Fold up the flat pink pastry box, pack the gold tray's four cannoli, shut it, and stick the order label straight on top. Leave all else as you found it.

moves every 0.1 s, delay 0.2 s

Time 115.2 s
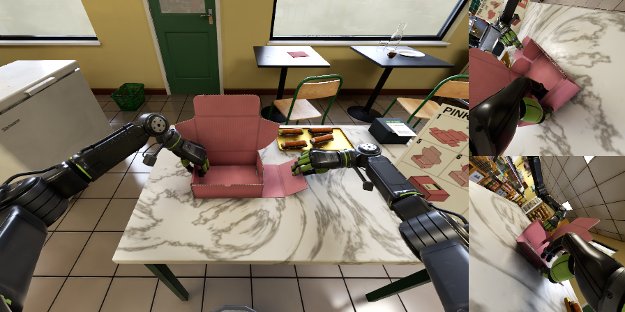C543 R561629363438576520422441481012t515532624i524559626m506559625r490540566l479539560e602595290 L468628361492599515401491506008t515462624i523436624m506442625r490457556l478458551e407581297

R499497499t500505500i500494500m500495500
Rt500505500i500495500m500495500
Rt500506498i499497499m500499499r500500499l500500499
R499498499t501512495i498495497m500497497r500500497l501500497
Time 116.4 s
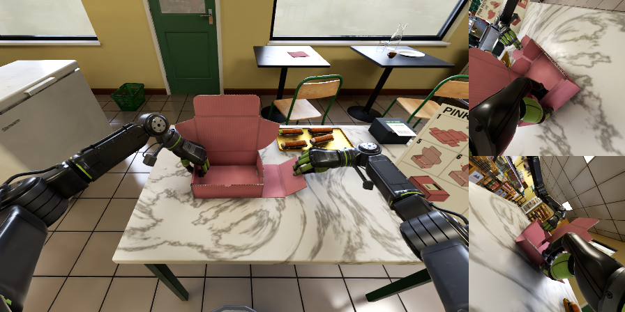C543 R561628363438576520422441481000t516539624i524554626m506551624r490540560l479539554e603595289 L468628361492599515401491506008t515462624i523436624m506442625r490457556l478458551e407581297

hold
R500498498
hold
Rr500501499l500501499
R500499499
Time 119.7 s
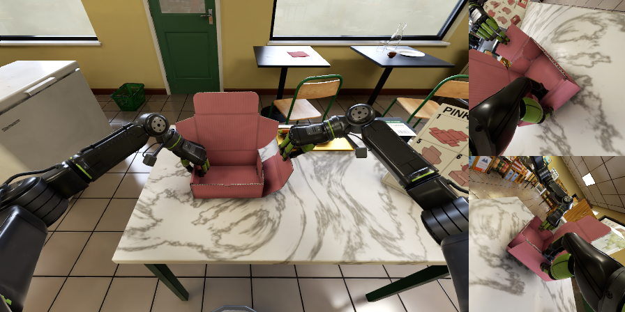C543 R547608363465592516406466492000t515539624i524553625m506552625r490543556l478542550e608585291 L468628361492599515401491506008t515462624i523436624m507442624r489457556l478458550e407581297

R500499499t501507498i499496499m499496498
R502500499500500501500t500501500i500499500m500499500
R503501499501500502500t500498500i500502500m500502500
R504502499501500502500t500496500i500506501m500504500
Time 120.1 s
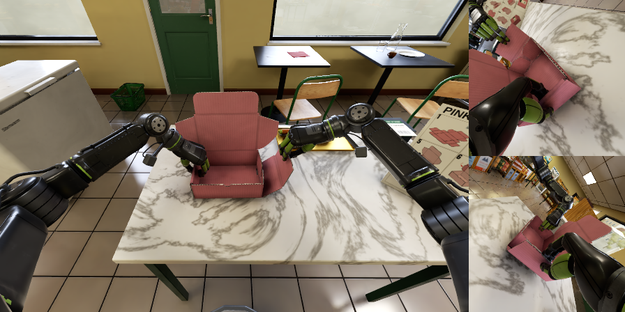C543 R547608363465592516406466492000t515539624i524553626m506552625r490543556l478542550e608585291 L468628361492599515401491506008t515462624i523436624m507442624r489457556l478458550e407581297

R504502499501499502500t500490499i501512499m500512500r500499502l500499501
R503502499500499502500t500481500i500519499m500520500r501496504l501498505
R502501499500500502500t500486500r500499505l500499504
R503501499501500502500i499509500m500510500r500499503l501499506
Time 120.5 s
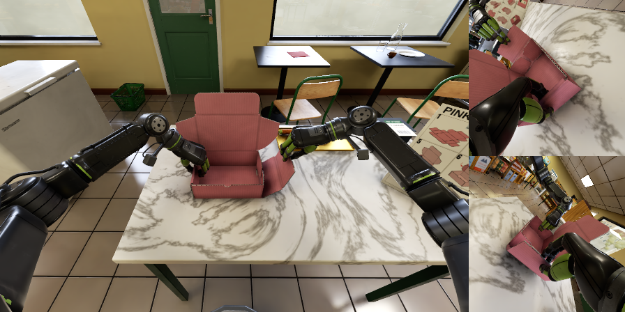C543 R549609363463591517407464491009t515534624i524559626m506557625r490543556l478542551e609586290 L468628361492599515401491506008t515462624i523436624m507442624r489457556l478458550e407581297

R505498498501499502500r500501505 Lt499492497m499507497
R508494498501499503500l501499504
R513486499501499504500
R518478499502499505500r500500502e506491500
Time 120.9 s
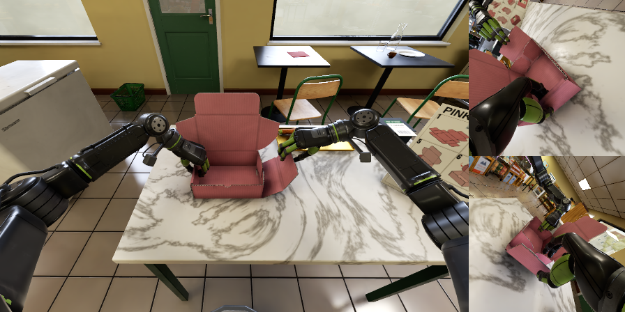C543 R551609363459590518409460490039t515520624i524574625m506574625r490541563l479540558e609586289 L468628361492599515401491506008t515461624i523436624m506442625r489457556l478458550e407581297

R516478499502499505500
R508488499r500499501
Rr500499501
hold
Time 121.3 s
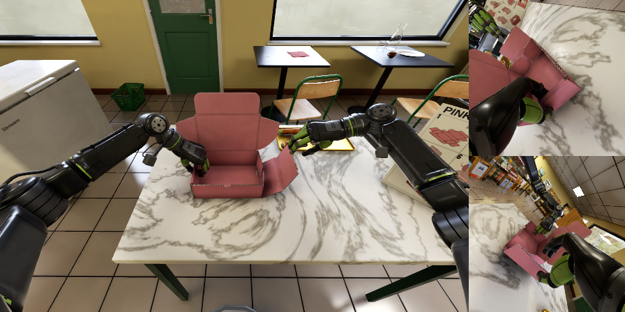C543 R557602363453586519412455488039t515520624i524574625m506574625r490541565l479539559e611584288 L468628361492599515401491506008t515461624i523436624m506442625r489457556l478458550e407581297

hold
hold
R512506496497505506500
R523514494494510511500
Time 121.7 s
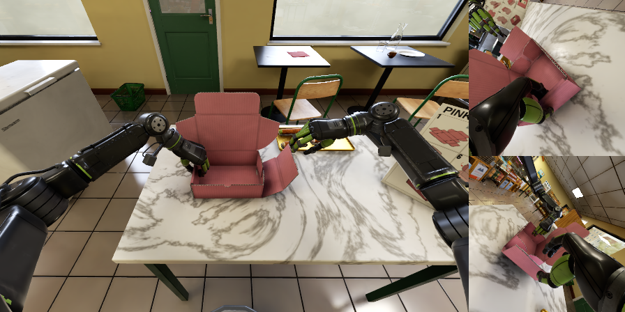C543 R557601363453586519412454487039t515520624i524574625m506574625r490540566l479539559e611583288 L468628361492599515401491506008t515461624i523436624m506442625r489457556l478458550e407581297

R523525493495512513500
R513532494498511513500
R499536495500507512500
R484534497501503510500e488523494
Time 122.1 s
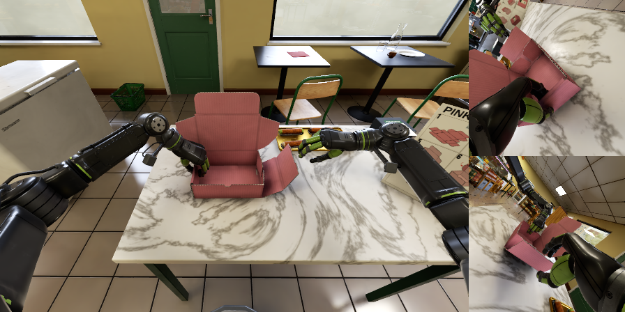C543 R565612361441578522421439504039t515520624i524574625m506574625r490540566l479539559e615592279 L468628361492599515401491506007t515461624i523436624m506442625r489457556l478458550e407581298

R474524499502498507500e484516505
R468512501501494505500
R466502501501492503500
R465496501501491502500
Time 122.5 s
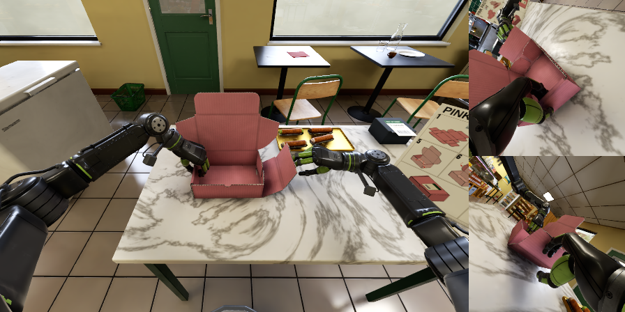C543 R555623361431569522429429502039t515520624i524574625m506574625r490540566l479539559e608600280 L468628361492599515401491506007t515461624i523436624m506442625r489457556l478458550e407581298

R466492501500491502500
R467489502500491502500
R468490501500492501500
R469491501500495500500i500502500e485496514
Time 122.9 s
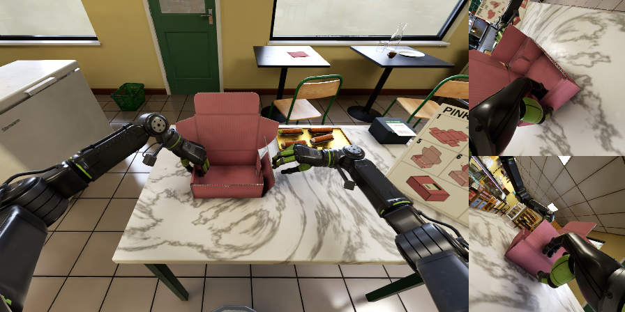C543 R542621361427567513432427493039t515520624i524573625m506574625r490540566l479539559e601601286 L468628361492599515401491506008t515462624i523436624m506442625r489457556l478458550e407581297

R473493500500498498500e491497508
R478496498500500496500i500502501e495499505
R483499498501501491500i501503501e501496502 Lt500489497i500501500m500507497
R488501498501502486500 L501498499t500487496i500502500m500508496
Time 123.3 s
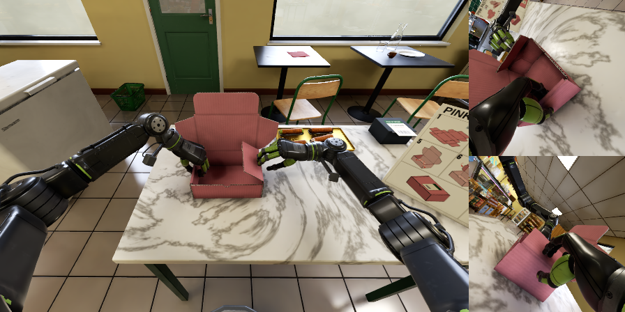C543 R528617362428569508431429489039t515520624i523573625m506574625r490540566l479539559e595599291 L468628361492599515401491506008t515462624i523436624m506443624r489457556l478458550e407581297

R492502499500503483500 Lt500485495i500503500m499509496
R494503499500503482500 Lt500483494i500503499m499510495
R494503499501503482500 Lt501481493i499503499m499511494
R495503499501503481500 Lt501481492i499503499m500512494
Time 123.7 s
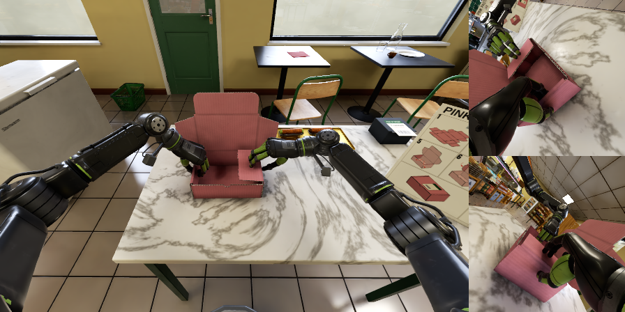C543 R525619362447584511416447491040t515520624i524575626m506574625r490540566l479539559e598595293 L468628361492599515401491506006t515461624i523439624m506442625r489457556l478458550e407581298

R496503499500502481500i499499500
R496504500500502482500i499498500
R496505500501503482500
R496505499501503481500e494482512
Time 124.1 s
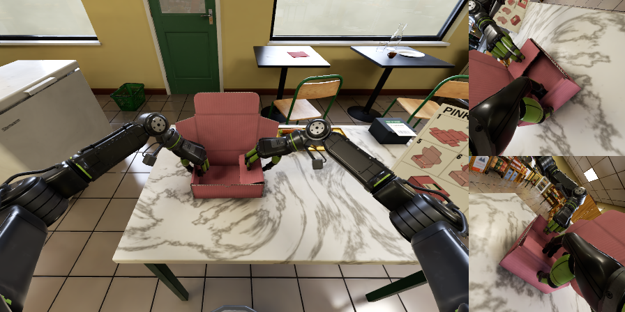C543 R524621362472595513404473495040t515520624i524575626m506574625r490540566l479539559e598588297 L468628361492599515401491507005t516461624i522439623m507442624r489457556l478458550e407581298

R497505499500502481500e491481513
R498505500500502483500i500499500e489484512
R499503500501502489500
R500500499
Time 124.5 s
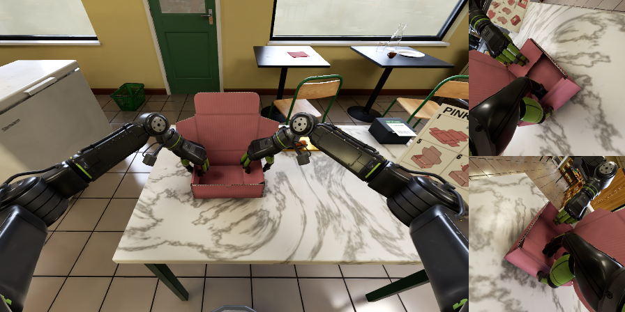C543 R523623362497599514400497498039t515520624i523574625m506574625r490540566l479539559e596582301 L468628361493599515401491507005t516461624i522439623m507442625r489457556l478458550e407581298

R500499499500500500500
hold
hold
R502500499500500499500m500495500 Lt499482493i500501500m498513493
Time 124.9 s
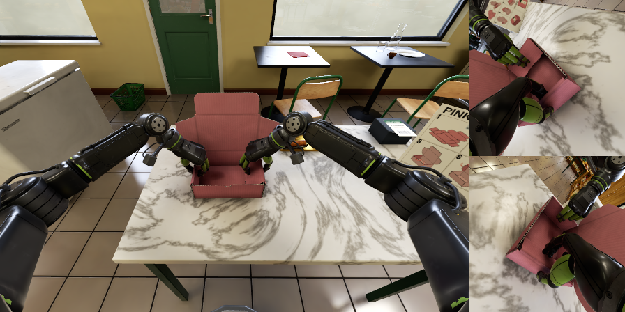C543 R523624362504599514400504499039t515519624i523573625m506574625r490540566l479539559e594580302 L468628361492599515401491507005t516460624i522439624m507442625r489457556l478458550e407581297

R503501499500500498500
R504502499500500498500m500499500
R504502499500500498500t501508499i500496499m500498499r500500499
R504502499500500497500r500500498l500500499
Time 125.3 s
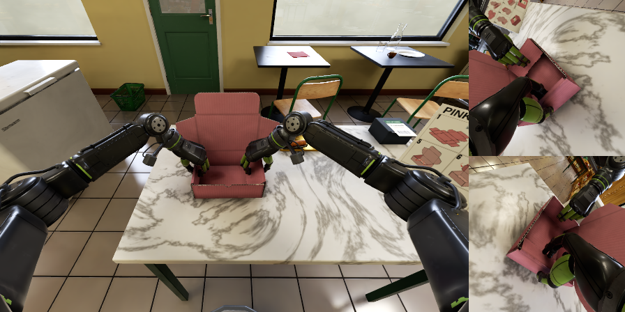C543 R524625362505599514400505499038t515520624i523573625m506572625r490540566l479539559e594580302 L468628361493599515401492507005t515460624i523439624m506442625r489457556l478458550e407581297

R504501500500500497500t500506499l500500498
R504501500500500498500t500504499i500495499m500496499r500501498
R504501499501500498500
R505501499501500497500t500502500i500496500
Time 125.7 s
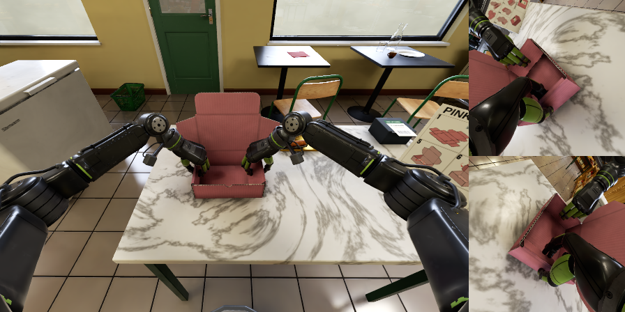C543 R525625363509599514400509499031t516527623i524572625m506572625r490540564l479539558e594579303 L469628361493599515401492507005t515460624i523438624m506441625r489457556l478458550e407581297

R505500500i500496500r500500499l500500499
R504498500500500504500m500497500
R505497500500499510500t500501500
R506497499500498513500t500502500i499495499m500496499
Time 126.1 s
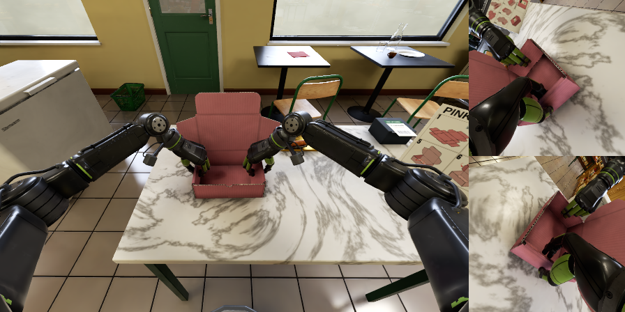C543 R527626363509599514400509499028t516528623i524571625m506571625r490541563l478539557e595579302 L469628361493599515401492507005t515459624i523438624m506441625r489457556l478458550e407581297

R506496499500498513500i499494499m500496499
R505496500500499512500t500502500m500496499
R503496500500499507500m500496499 Lt499484494i500503499m499515492
Rt500501500i500495499
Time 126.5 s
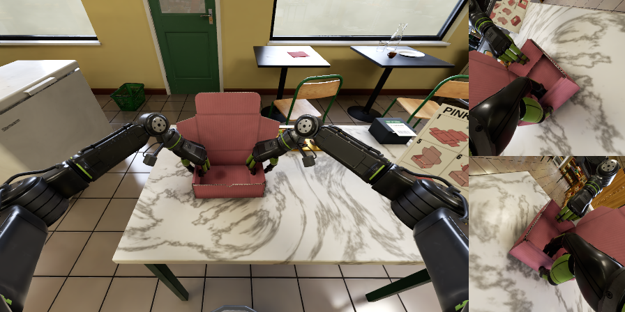C543 R528625363490598514401490496024t516530623i524570625m506569625r490541562l478539556e598584298 L469628361493599515401492507005t515459624i523438624m506441625r489457556l478458550e407581297

Rt500501500i500495499m500496499
R500499499i500495499 L500499499500500500500
Ri499495499
Rt500501500i499495500m500496500
